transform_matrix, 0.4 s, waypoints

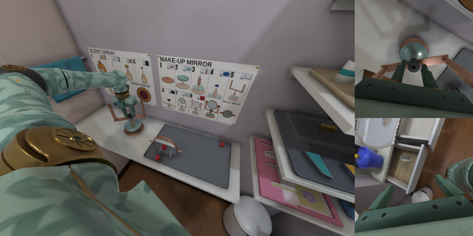R 261 -271 954, -4 -54 -84, -75 57 -33, 110. L 317 620 1021, 0 0 -100, 54 -84 0, 40. Base. Head 42 41. Camera 106 57 1455, 56 51 -65, 67 -74 0
right matrix: -0.657 -0.752 -0.042 0.261 -0.619 0.571 -0.539 -0.271 0.430 -0.329 -0.841 0.954; gripper: 0.110
left matrix: 0.842 0.539 0.005 0.317 0.539 -0.842 0.002 0.620 0.005 0.001 -1.000 1.021; gripper: 0.040
base: 0.000 0.000 0.000
head: 0.732 0.713

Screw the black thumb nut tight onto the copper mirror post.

right matrix: -0.657 -0.752 -0.042 0.262 -0.619 0.571 -0.539 -0.271 0.430 -0.329 -0.841 0.953
left matrix: 0.153 0.988 0.007 0.316 0.988 -0.153 0.002 0.620 0.004 0.007 -1.000 1.020
head: 0.732 0.710
